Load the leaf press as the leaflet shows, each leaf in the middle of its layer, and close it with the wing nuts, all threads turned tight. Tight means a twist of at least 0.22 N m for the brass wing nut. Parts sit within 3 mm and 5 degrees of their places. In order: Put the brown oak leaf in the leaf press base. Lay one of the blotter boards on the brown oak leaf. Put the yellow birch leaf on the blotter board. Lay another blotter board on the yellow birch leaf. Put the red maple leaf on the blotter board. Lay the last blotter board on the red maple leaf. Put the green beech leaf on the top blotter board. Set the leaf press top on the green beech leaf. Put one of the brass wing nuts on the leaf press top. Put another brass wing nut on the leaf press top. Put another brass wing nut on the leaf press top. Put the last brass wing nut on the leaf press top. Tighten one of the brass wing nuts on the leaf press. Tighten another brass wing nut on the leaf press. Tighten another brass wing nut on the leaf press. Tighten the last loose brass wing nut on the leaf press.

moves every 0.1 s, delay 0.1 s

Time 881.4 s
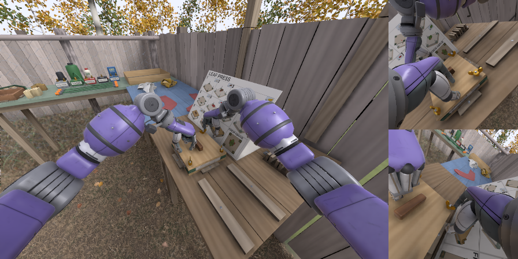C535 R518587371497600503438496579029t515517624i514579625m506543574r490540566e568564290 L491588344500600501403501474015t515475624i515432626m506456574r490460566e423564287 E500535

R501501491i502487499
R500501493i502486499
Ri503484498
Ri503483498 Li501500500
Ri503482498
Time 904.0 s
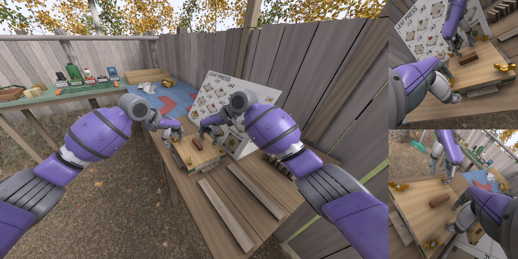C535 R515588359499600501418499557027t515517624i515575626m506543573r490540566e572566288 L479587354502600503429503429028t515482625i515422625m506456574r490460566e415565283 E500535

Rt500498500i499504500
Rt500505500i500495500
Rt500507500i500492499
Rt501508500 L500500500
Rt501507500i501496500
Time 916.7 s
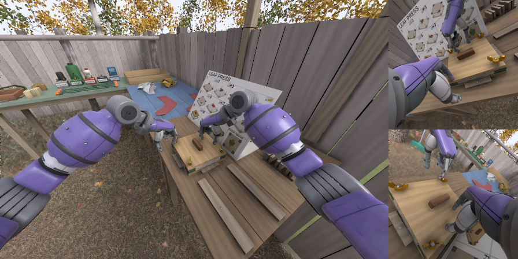C535 R515588359499600501418499557027t515518624i516576625m506543574r490540566e572566288 L473587349502600502429503430027t515482625i516424626m506456574r490460566e409565279 E500535

L494500507i499503499
L495500509
Rt501498500 L495500508
hold
Li498498500
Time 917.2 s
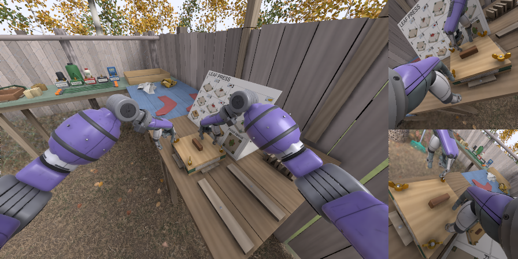C535 R515588359499600501418499557027t515518624i516576625m506543574r490540566e572566288 L471587352502600502429503430025t515482625i516428625m506456574r490460566e410565279 E500535

hold
L499501502i498496501
hold
L499501505i498495501
L500501507500499500500
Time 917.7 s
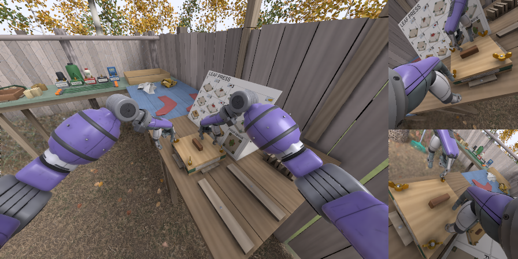C535 R515588359499600501418499557027t515517624i516576625m506543574r490540566e572566288 L471587352502600502429503430026t515482625i515426626m506456574r490460566e410565280 E500535

L500501508i498495500
Rt501499501 L500501508
Li499494500
L501501503i499493500
Li499494499
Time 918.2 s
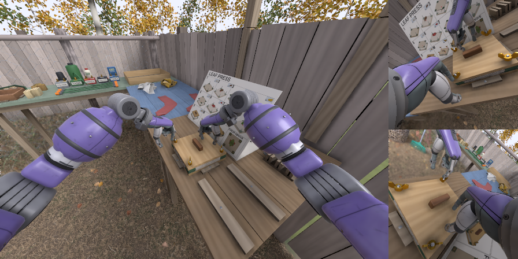C535 R515588359499600501418499557027t515517625i516576625m506543574r490540566e572566288 L471587355502600502429503429026t515482625i514426626m506456574r490460566e412564281 E500535

Li499494499
hold
L503501503i500494500
Rt502499500 L505501504
Rt502499499 L507500505
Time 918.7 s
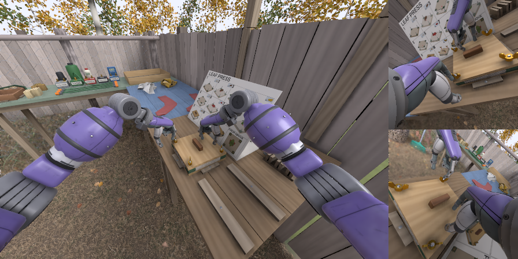C535 R515588359500600501418499557027t515517625i516576625m506543574r490540566e572566288 L471587355502600502430503429027t515482625i514424625m506456574r490460566e412564281 E500535

L507500504i501496501
L505500502
Ri499501500 L503501501
Li501499500
Rt500500501
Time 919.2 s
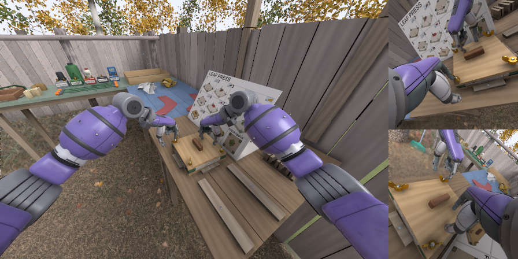C535 R515588359499600501418499557028t516517624i515576625m506543574r490540566e572566288 L473587357502600502430503429028t515482625i515421626m506456574r490460566e414564282 E500535

Li501500500
Rt499501500 L503500499
L507500498
L509500498i500501500
Rt499501500 L509500497
